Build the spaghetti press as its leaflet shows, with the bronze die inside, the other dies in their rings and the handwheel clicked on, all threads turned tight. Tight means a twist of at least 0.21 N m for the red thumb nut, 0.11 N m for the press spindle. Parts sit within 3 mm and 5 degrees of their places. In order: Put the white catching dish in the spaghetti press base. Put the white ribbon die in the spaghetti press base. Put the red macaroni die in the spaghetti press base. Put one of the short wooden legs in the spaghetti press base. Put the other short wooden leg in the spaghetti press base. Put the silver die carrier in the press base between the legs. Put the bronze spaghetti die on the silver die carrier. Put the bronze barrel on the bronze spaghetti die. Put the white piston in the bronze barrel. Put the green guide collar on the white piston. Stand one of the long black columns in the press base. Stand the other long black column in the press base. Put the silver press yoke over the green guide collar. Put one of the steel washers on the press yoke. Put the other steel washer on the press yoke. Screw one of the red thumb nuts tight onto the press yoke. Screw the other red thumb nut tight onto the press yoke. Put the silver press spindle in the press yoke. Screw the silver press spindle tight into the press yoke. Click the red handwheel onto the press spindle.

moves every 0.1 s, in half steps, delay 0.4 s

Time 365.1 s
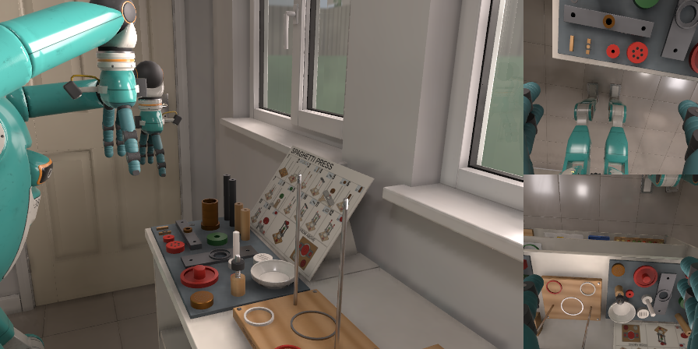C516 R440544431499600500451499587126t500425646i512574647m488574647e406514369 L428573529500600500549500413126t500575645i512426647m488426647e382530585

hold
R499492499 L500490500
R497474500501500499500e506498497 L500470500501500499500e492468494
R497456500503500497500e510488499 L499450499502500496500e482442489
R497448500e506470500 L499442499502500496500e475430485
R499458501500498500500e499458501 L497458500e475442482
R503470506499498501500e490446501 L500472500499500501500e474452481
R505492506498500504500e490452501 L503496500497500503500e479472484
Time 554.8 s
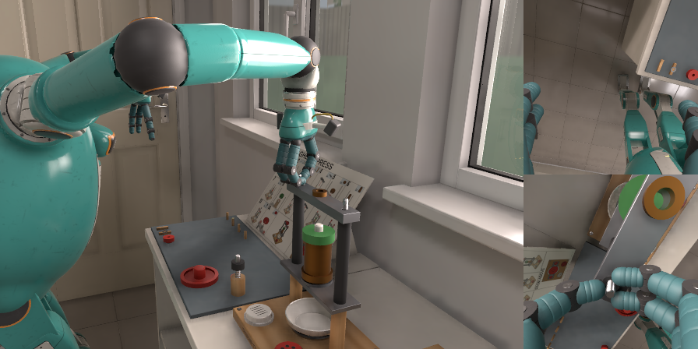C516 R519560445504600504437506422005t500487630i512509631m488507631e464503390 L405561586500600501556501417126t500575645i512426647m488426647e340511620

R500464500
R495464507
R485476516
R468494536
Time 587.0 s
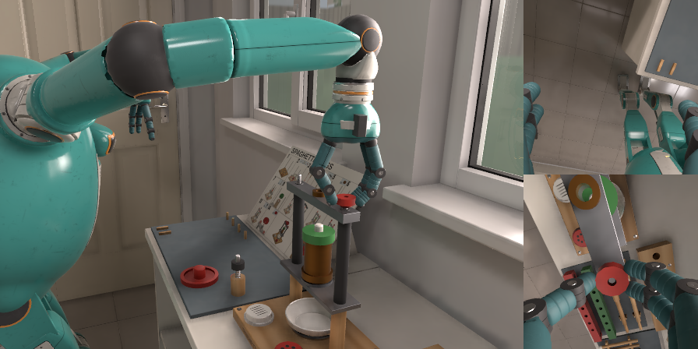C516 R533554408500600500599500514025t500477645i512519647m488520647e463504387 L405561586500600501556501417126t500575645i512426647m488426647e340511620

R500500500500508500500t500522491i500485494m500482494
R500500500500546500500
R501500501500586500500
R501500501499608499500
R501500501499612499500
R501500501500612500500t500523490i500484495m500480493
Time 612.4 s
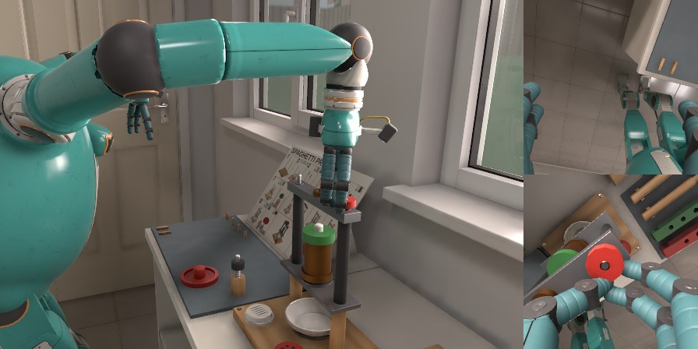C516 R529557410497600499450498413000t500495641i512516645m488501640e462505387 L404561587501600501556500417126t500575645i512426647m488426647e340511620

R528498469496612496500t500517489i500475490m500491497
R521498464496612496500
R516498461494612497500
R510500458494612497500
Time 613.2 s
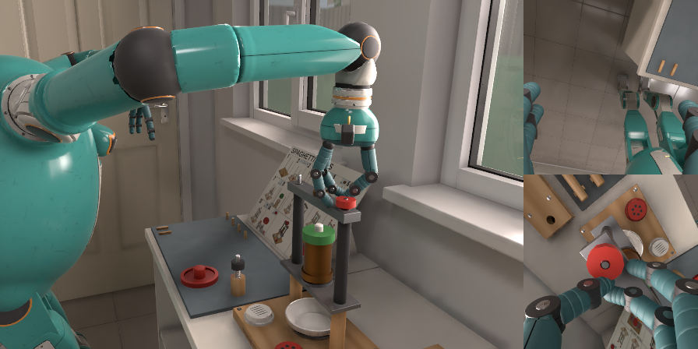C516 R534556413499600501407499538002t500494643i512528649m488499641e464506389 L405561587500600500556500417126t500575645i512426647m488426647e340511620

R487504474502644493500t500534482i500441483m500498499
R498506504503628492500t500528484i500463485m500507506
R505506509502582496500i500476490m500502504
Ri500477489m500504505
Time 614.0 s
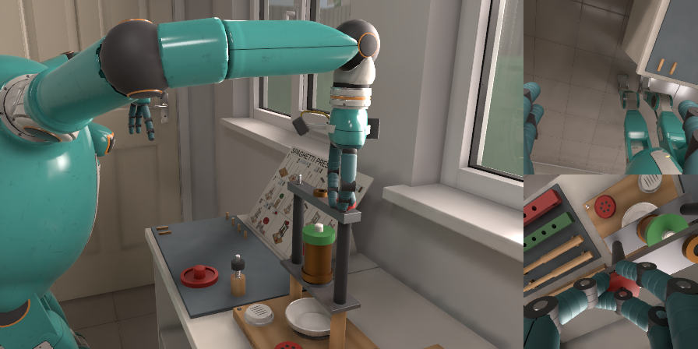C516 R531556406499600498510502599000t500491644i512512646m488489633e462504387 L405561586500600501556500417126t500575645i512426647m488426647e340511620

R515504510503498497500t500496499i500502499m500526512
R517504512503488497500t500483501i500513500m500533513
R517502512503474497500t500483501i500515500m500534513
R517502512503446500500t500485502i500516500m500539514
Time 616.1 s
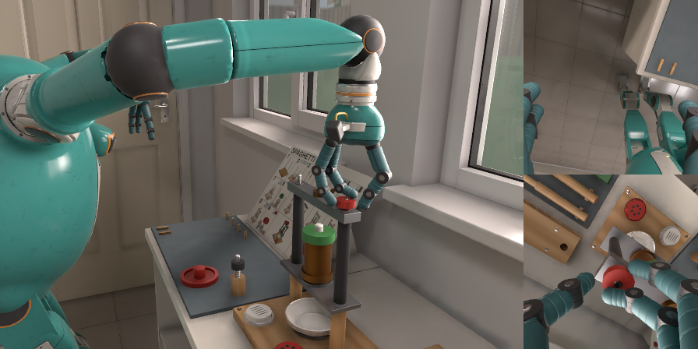C516 R533554408501600500415501552016t500478645i512523647m488498638e463505388 L405561587500600501556500417126t500575645i512426647m488426647e340511620

Rt500523491i500485494m500501503
Rt500530485i500478490m500495499
R501516499498506504500m500494499
R501516499498536504500i500478491m500492499
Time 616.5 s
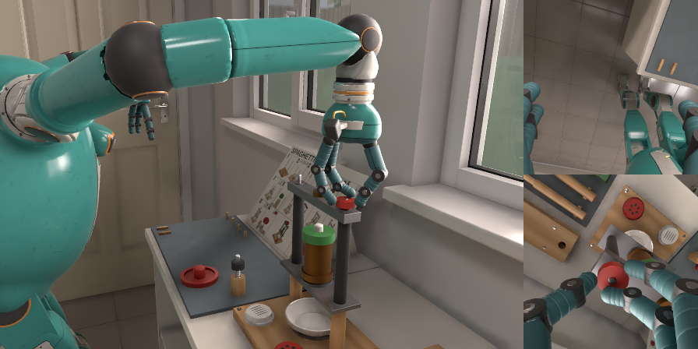C516 R533554408501600500415501552014t500478646i512520647m488498638e462504387 L405561586500600501556500417126t500575645i512426647m488426647e340511620

R501516499499564501500m500492498
R499514501499552501500t500526487i500475489m500499501
hold
hold
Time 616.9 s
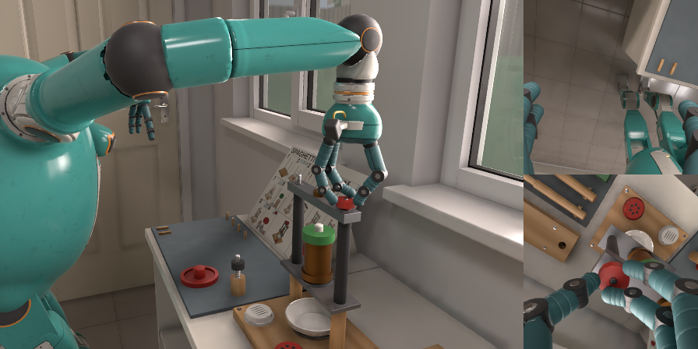C516 R534554408501600500417501556009t500482644i512520646m488497638e463505388 L405561586500600501556500417126t500575645i512426647m488426647e340511620

hold
R498514515501498501500t500518492i500481493m500500501
R493516525501494501500t500506498i500493498
R492518532501486501500t500500499i500501500m500501500
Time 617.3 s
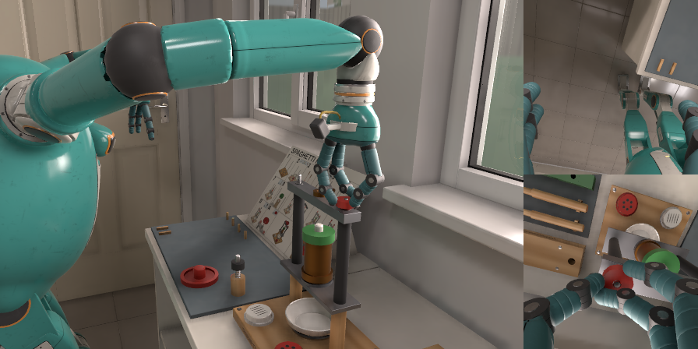C516 R533555407501600499436501577003t500486643i512520646m488492637e463505387 L405561586500600501556500417126t500575645i512426647m488426647e340511620

R491518538503470503500t500500499i500504501m500504501
R493518534503436503500t500502499i500506501m500507502
R498514527503404503500t500505498i500506500m500509504
R498512521501388504500t500502499i500508501m500530512
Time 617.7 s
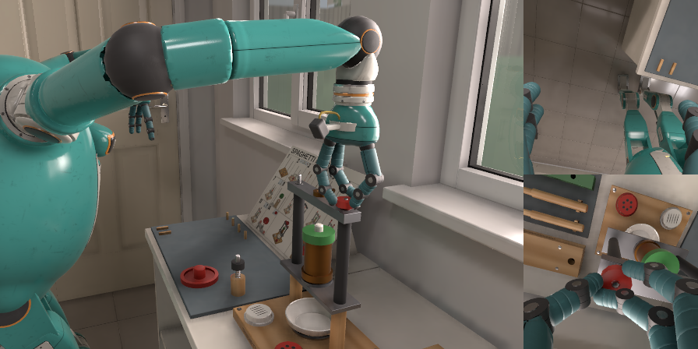C516 R533555407501600499434501575005t500481644i512517645m488490636e462504387 L405561586500600501556501417126t500575645i512426647m488426647e340511620

R498508513501386504500t500500499i500505501m500536515
R497500503501386501500i500502501m500528509
R499500499501388499500t500498501m500516504
R500504500500388500500m500512503
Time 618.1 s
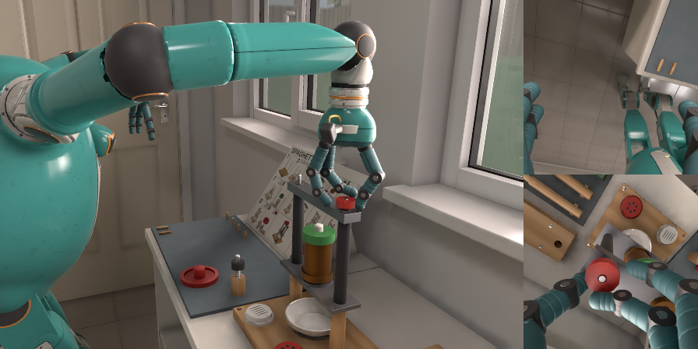C516 R533557412501600500406501533017t500473645i512523646m488492634e463505388 L405561586500600501556501417126t500575645i512426647m488426647e340511620

R500504500500398500500e497494500
R500502503501434501500m500502500
Rm500499499
R503500500500496500500i500495499m500498500
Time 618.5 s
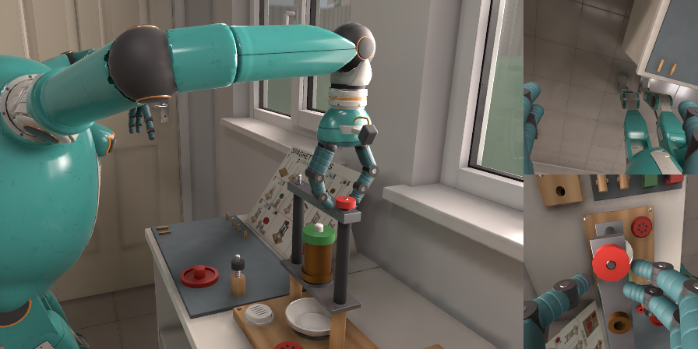C516 R532557413500600500418500443037t500472645i512527647m488525646e463506388 L405561586500600501556501417126t500575645i512426647m488426647e340511620

R504500499m500499500
Rt500504500i500497499m500497500
Rt500505500i500498499m500495500
Rt500505500m500495500
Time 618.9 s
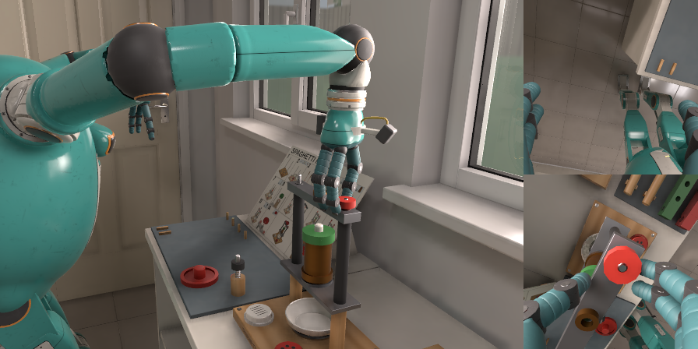C516 R531557413499600500438500422039t500473645i512530647m488527646e463505388 L405561586500600501556501417126t500575645i512426647m488426647e340511620

Rt500499500i500498499m500495500
Rt500499500i500499499m500495500
Rm500495500
Rm500495500
Ri500499500m500495500
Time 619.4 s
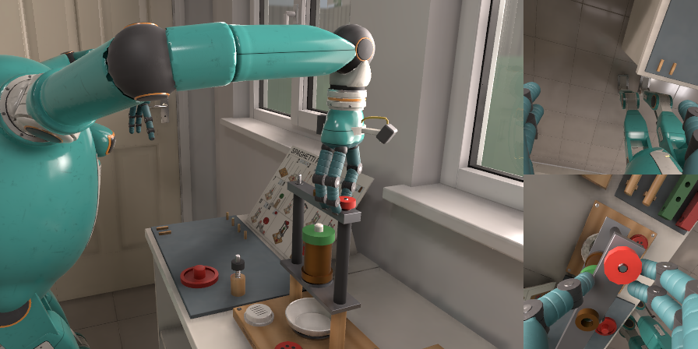C516 R532557413499600500438500422034t500476646i512532647m488522647e463505388 L405561586500600501556501417126t500575645i512426647m488426647e340511620

Rt500506498i500495499m500496498
Rt500517494i500486497m500488495
Rt500523491i500481495m500483493
Rt500519492i500481495
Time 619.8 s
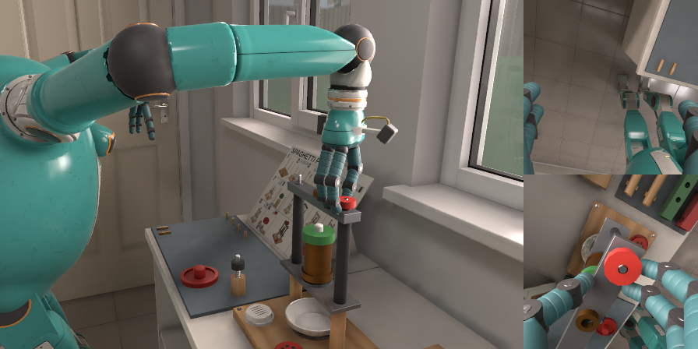C516 R532557413499600500437500422033t500475646i512532647m488518647e463505388 L405561586500600501556501417126t500575645i512426647m488426647e340511620

R501502501500506500500t500520491m500483493
R503502500499534499500i500481494m500482492
R503502500499566499500t500521490i500480494
R503502503500582500500m500481491
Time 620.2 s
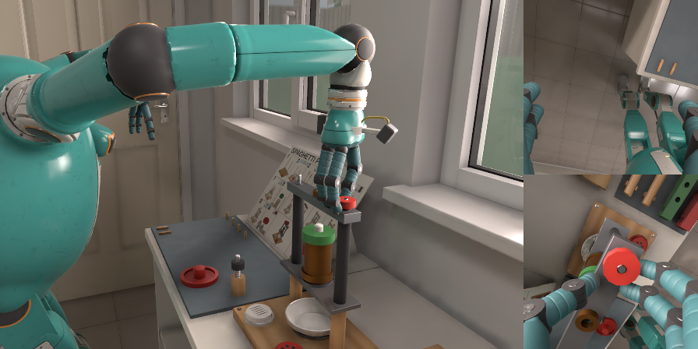C516 R532557413500600500437500422025t500481644i512530647m488516646e463505388 L405561586500600501556501417126t500575645i512426647m488426647e340511620

R501502504500586500500
R503504506500588500500t500520490i500486495m500480491
R504504504500582500500
R504504502499554499500t500522489i500488496m500472489
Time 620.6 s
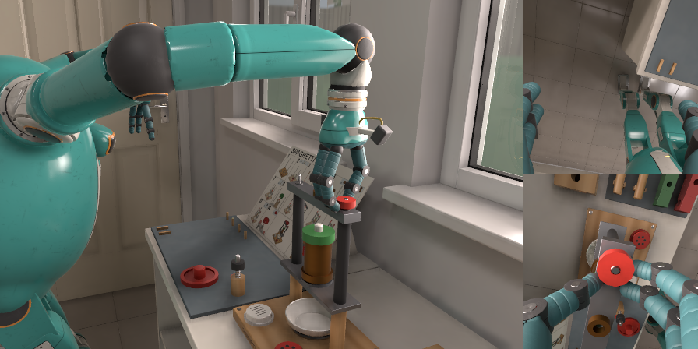C516 R532557412500600500412500453018t500484643i512523645m488516646e463505387 L405561586500600501556501417126t500575645i512426647m488426647e340511620

hold
R504506496500510497500
R504506496
Rt500520490i500493498m500471490
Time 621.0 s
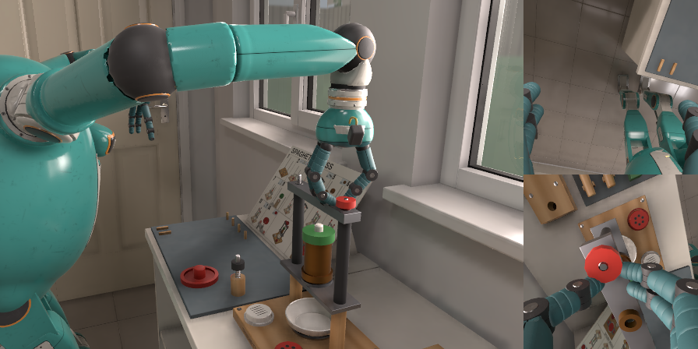C516 R532557413499600500400499502016t500486643i512513642m488525647e463505388 L405561586500600501556500417126t500575645i512426647m488426647e340511620

R504504496500510497500t500512494i500499500m500476492
Rt500496500i500508503m500491497
R504502496t500485503i500515504m500503499
R503498494t500484503i500515504m500504499
R503486494t500483503i500510502m500504499
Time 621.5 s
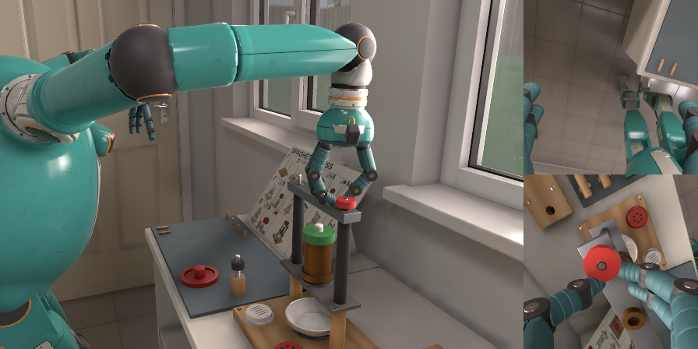C516 R532557413499600500400499502016t500486643i512513643m488525648e464505388 L405561586500600501556500417126t500575645i512426647m488426647e340511620

R499474499t500491501i500504500
R479474506t500498500m500501500
R457482513t500502500
R434496520
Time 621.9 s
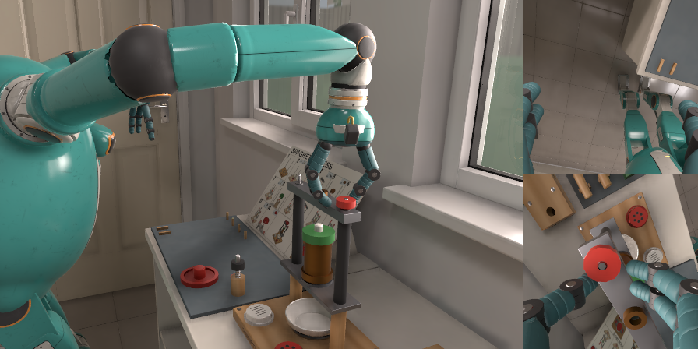C516 R532556412499600500400499505040t500471646i512528647m488528647e463505388 L405561586500600501556501417126t500575645i512426647m488426647e340511620

R417508531
R409522540
R410532548
R419538551501496501500
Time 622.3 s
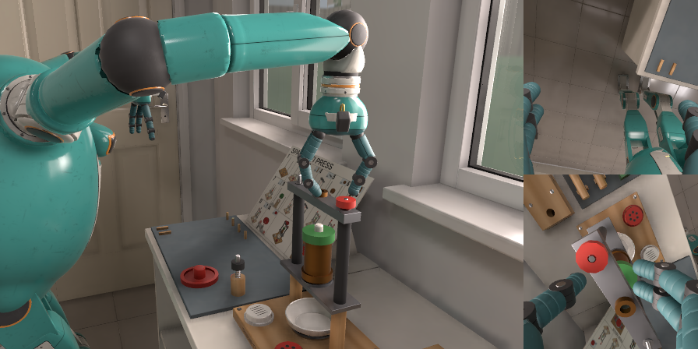C516 R526552415500600500400500506043t500469646i512529646m488529646e457501384 L405561586500600501556501417126t500575645i512426647m488426647e340511620

R427544551501490501500e483496491
R436552554501484501500
R441558563501478501500
R448564567501474501500
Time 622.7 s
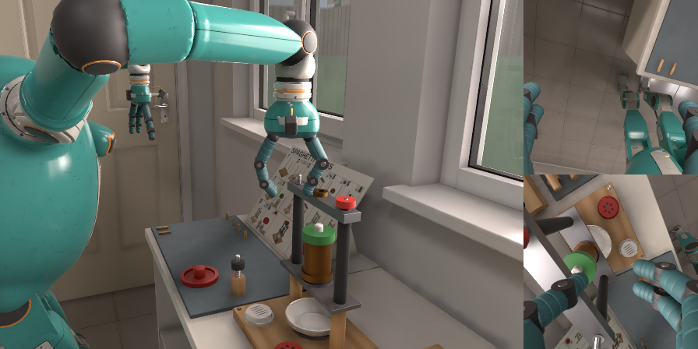C516 R508557424501600499400501506043t500470646i512529646m488529646e448495380 L405561586500600501556501417126t500575645i512426647m488426647e340511620

R455568569501474501500
R462570568500474500500
R466572569500474500500
R469574570503474500500
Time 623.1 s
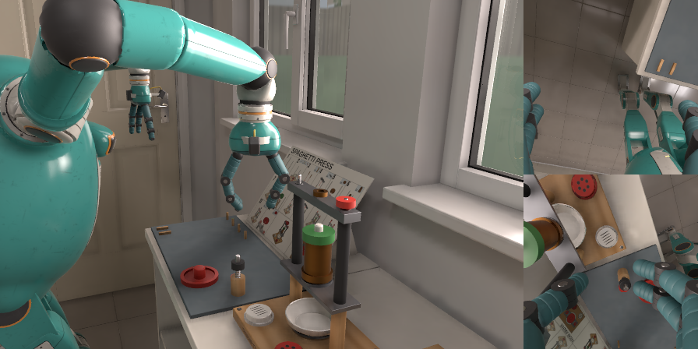C516 R495568437500600499400500493043t500470646i512529646m488529646e451497380 L405561586500600501556501417126t500575645i512426647m488426647e340511620

R476576568503474500500
R482578566501476499500
R491578563500478500500e555566553
R502576555500480500500
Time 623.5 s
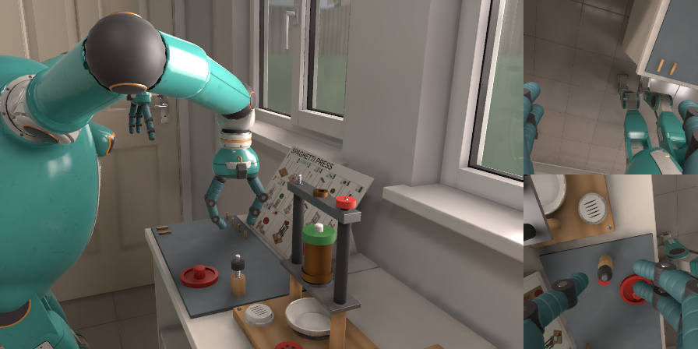C516 R486586453500600499404500471042t500470646i512529646m488529646e463507387 L405561586500600501556501417126t500575645i512426647m488426647e340511620

R511572547501486499500
R513562534501492499500
R515544522
R510522510
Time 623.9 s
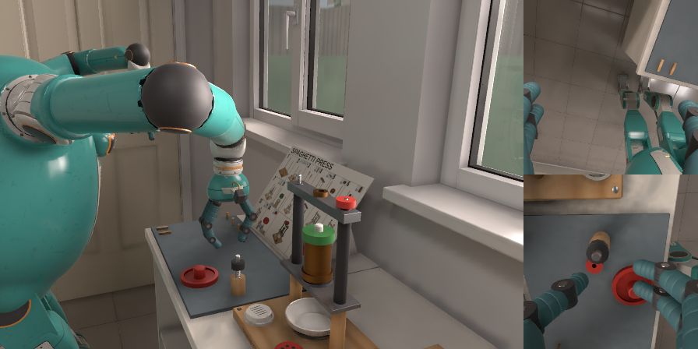C516 R485603467500600499410500455042t500470646i512529646m488529646e475521398 L405561586500600501556501417126t500575645i512426647m488426647e340511620

R503506503
hold
hold
R506516500
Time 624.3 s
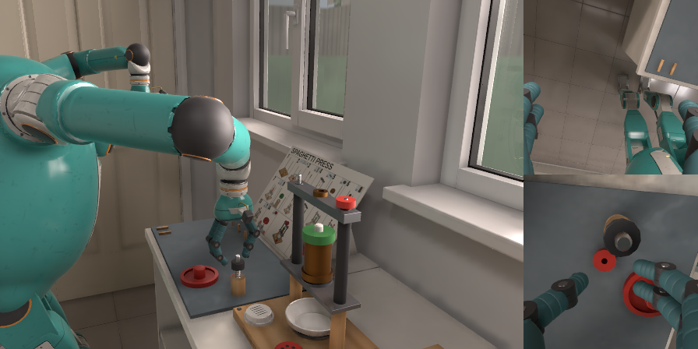C516 R487613472500600499412500452042t500470646i512529646m488529646e478529404 L405561586500600501556501417126t500575645i512426647m488426647e340511620

R508532503501500501500
R506544503
R501546501
R500542500
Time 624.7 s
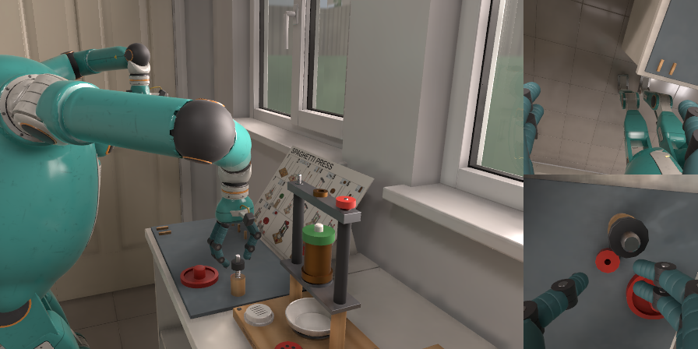C516 R488614472501600500412500452042t500470646i512529646m488529646e478530404 L405561586500600501556501417126t500575645i512426647m488426647e340511620

R500532500
R500518500
hold
hold
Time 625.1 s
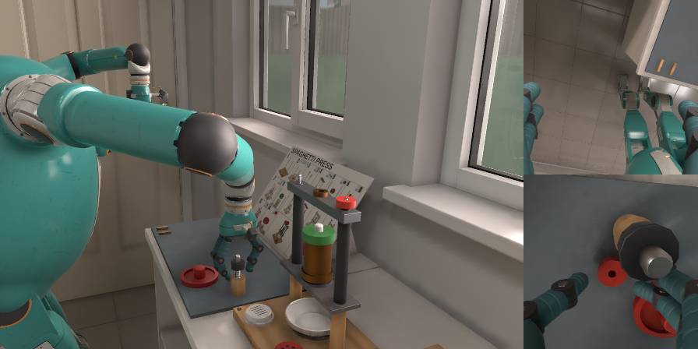C516 R488625472500600500412500452042t500470646i512529646m488529646e479535406 L405561586500600501556501417126t500575645i512426647m488426647e340511620

R500500500
Rt500505500i500496500m500496500
Rt500506500i500495500m500495500
Rt500506500m500495500
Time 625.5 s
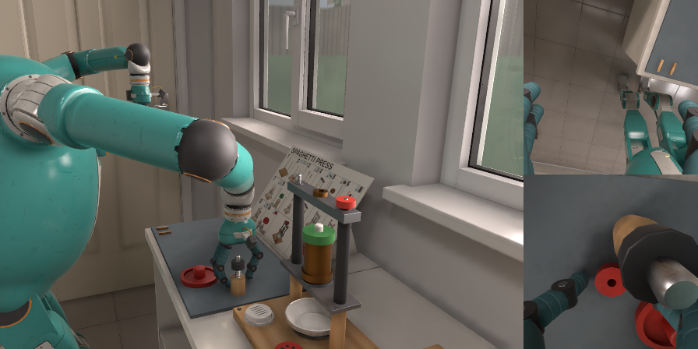C516 R488626472500600500412500452042t500470646i512529646m488529646e479537406 L405561586500600501556501417126t500575645i512426647m488426647e340511620

Rt500506500i500495500m500495500
Rt500506500i500496500m500495500
Rt500506500i500496500m500495500
Rt500503500i500496500m500495500
Rt500500499i500495500m500501500
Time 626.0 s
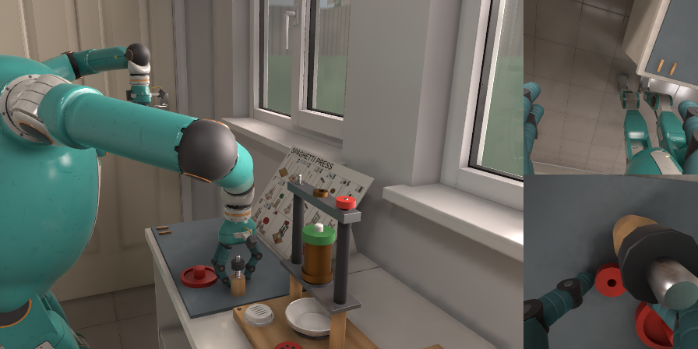C516 R488626472500600500412500452030t500477646i512524646m488524646e479537406 L405561586500600501556501417126t500575645i512426647m488426647e340511620

Rt500507498i500497499m500496499
Rt500519493i500490497m500487496
Rt500524490i500486495m500482494
Ri500485494
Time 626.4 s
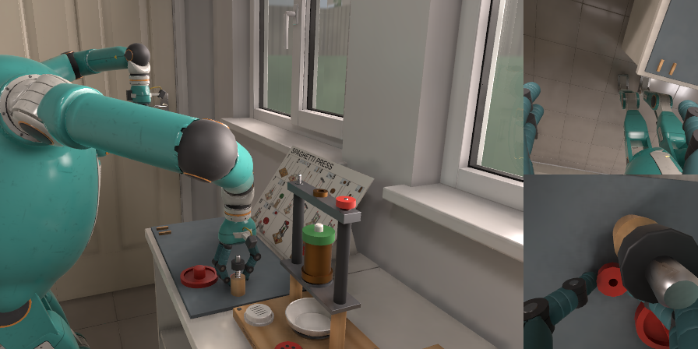C516 R488626472500600500412500452025t500479646i512520647m488522647e479537406 L405561586500600501556501417126t500575645i512426647m488426647e340511620

R500496500i500484494m500481493
R499476501i500483494
R494450503500496500500t500521490m500480493
R484432506500480500500
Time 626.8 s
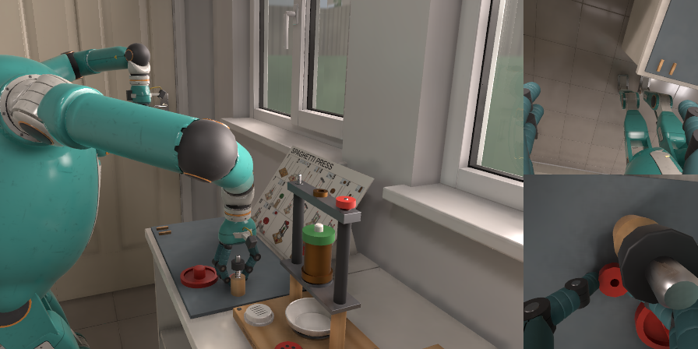C516 R488626472500600500412500452021t500483645i512520646m488522647e479537406 L405561586500600501556501417126t500575645i512426647m488426647e340511620

R477422508500462500500t500522489i500482493e500454494
R482420501500446500500t500523489m500479492e497450491
R493424490500436500500t500524488i500480492m500478491e491450484
R501430480500432500500t500527486i500478491m500476490
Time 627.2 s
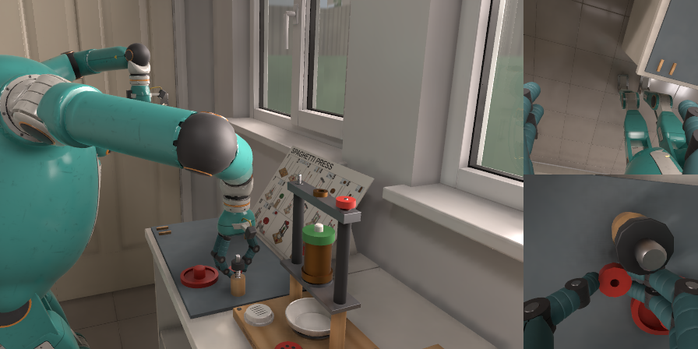C516 R486615473500600500417500444021t500483645i512520646m488521647e478532405 L405561586500600501556501417126t500575645i512426647m488426647e340511620

R505432476500430500500t500528486i500477491m500475490
R508436473497430500500
R511434474499430499500
R514434471499428501500
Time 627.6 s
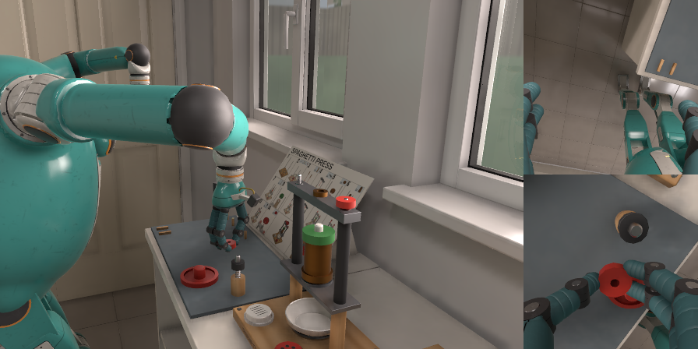C516 R484598471500600500452500412020t500483645i512520646m488521646e476521401 L405561586500600501556501417126t500575645i512426647m488426647e340511620

R518436470499428501500
R521436470500430500500
R521438470500430500500
R524440470500428500500
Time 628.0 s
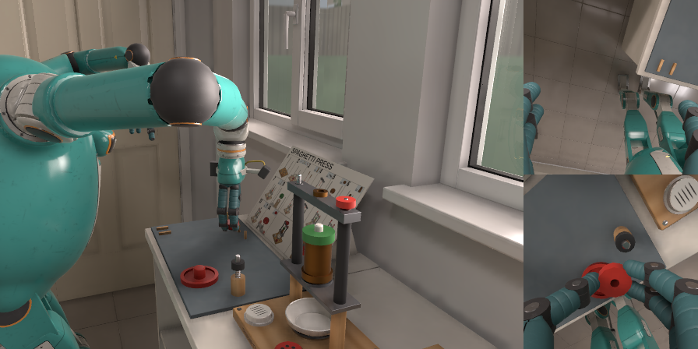C516 R487584465500600499503499400020t500483645i512519646m488521646e472513395 L405561586500600501556500417126t500575645i512426647m488426647e340511620

R525442468499430501500
R530440467499430501500
R531440469500430500500
R534444469500428500500
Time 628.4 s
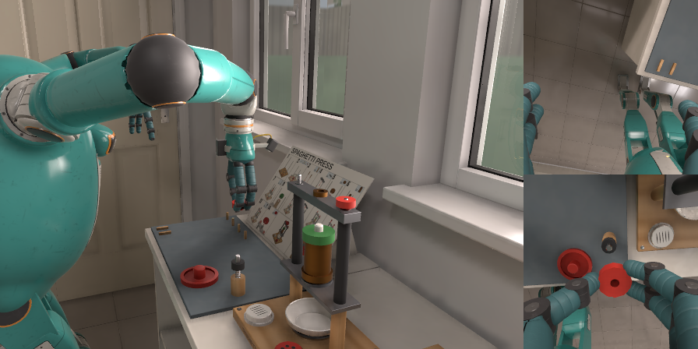C516 R491570458500600500552500415020t500483645i512519646m488521646e466506390 L405561586500600501556500417126t500575645i512426647m488426647e340511620

R539448469499428499500
R548452469499428499500
R552456471499430501500
R562462473499436501500
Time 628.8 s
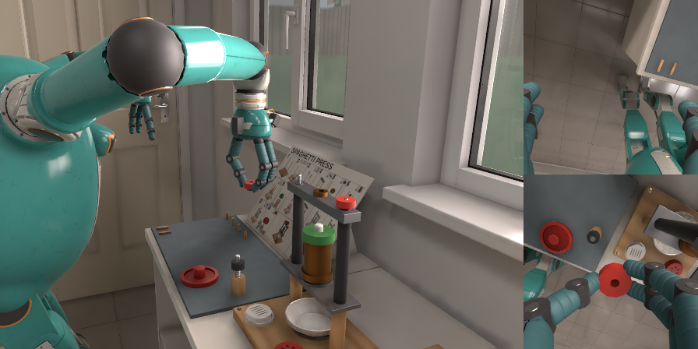C516 R497559452500600500584500446020t500483645i512519646m488521646e462503388 L405561586500600501556501417126t500575645i512426647m488426647e340511620

R566468474500446500500
R557478480500464500500
R542486486499482499500e515502516
R530492491e508496512
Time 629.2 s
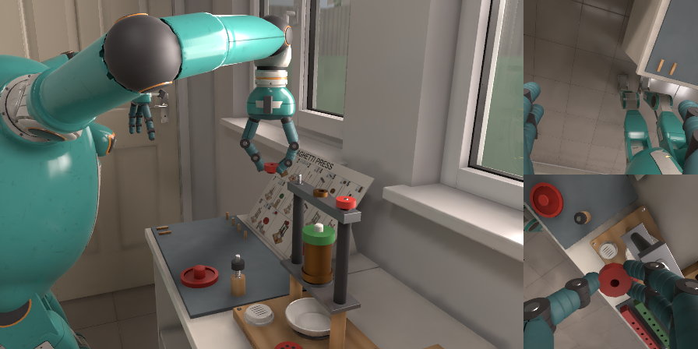C516 R510549445500600500600500499020t500483645i512519646m488521646e463503389 L405561586500600501556501417126t500575645i512426647m488426647e340511620

R521494494499498499500e508500509
R511498498
hold
hold
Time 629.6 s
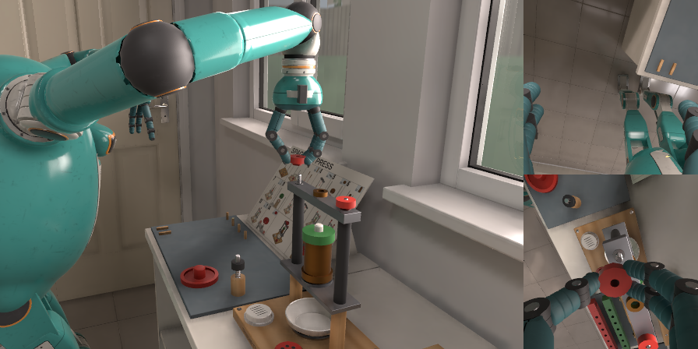C516 R518546442500600500599500511020t500483645i512519646m488521646e466503392 L405561586500600501556501417126t500575645i512426647m488426647e340511620

R500500500
R500502503
R495508510500500497500
R491516519502500496500
R492520515502500496500
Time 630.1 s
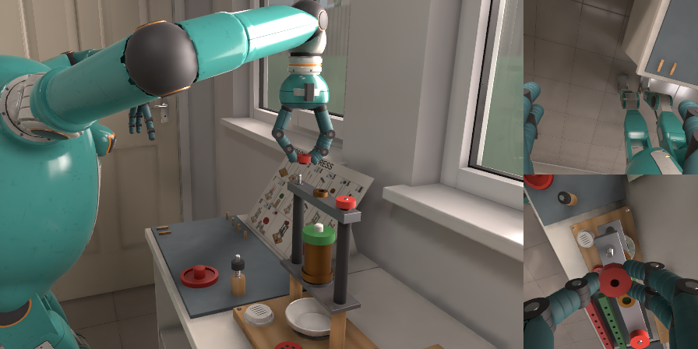C516 R519546442500600499599500511020t500483645i512519646m488521646e467504392 L405561586500600501556501417126t500575645i512426647m488426647e340511620

R495522507
R497518500
R500516500
R500514500
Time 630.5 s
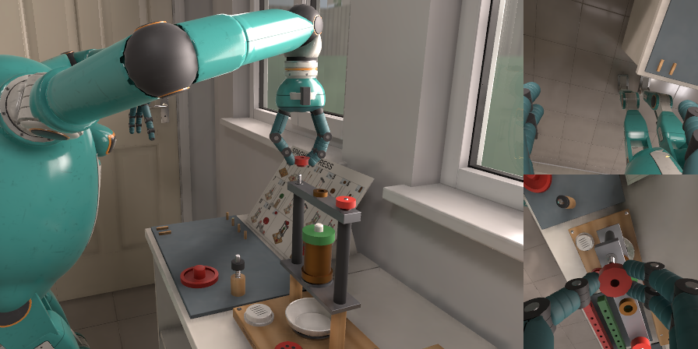C516 R518549445503600500599497511020t500483645i512519646m488521646e467504392 L405561586500600501556501417126t500575645i512426647m488426647e340511620

R500514500
R500518500
R500520500
R500512500
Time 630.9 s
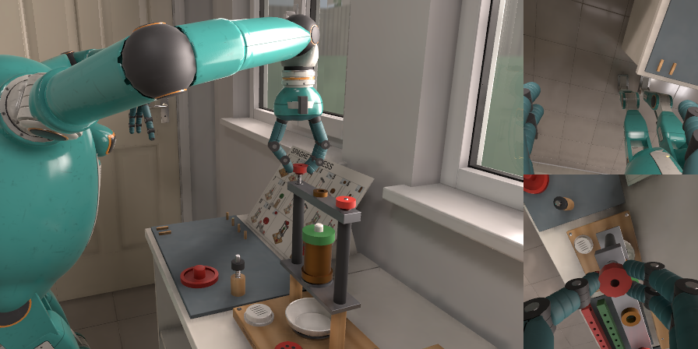C516 R518552445503600500599497511020t500483645i512519646m488521646e466504391 L405561586500600501556501417126t500575645i512426647m488426647e340511620

hold
R500506500t500527487i500477490
hold
R500504500501502501500
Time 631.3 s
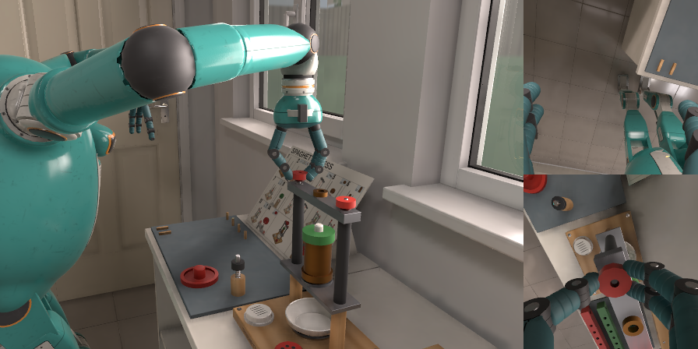C516 R518555445503600500599497511020t500483645i512519646m488521646e466505391 L405561586500600501556501417126t500575645i512426647m488426647e340511620

R500504500501512504500
R501502501498530507500
R501502501498562507500
R501502504500590503500
R501502504500604500500
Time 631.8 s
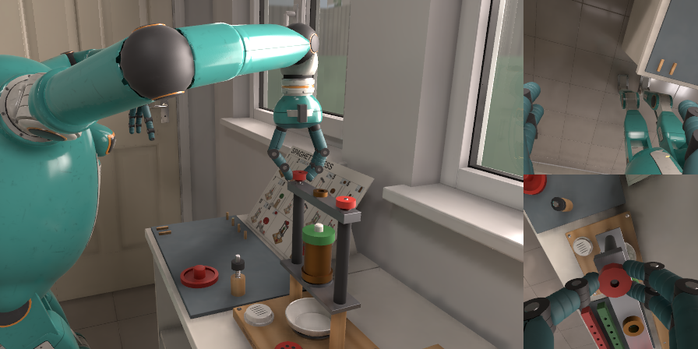C516 R518555445502600500600498508020t500483645i512519646m488521646e466505391 L405561586500600501556501417126t500575645i512426647m488426647e340511620

R501502504500608500500
R503502506500608500500
R504502504499608499500
R504502504499608499500e504496504
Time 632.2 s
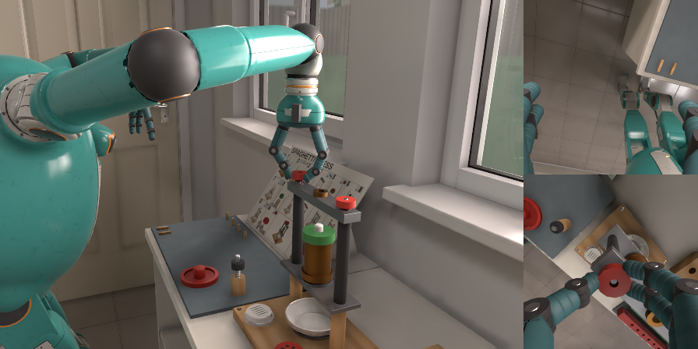C516 R518555445500600499582500443020t500482645i512519646m488521646e468506392 L405561586500600501556501417126t500575645i512426647m488426647e340511620

R506502503500608500500
R506502503501608499500
R506502503500608497500
R507502502499608499500
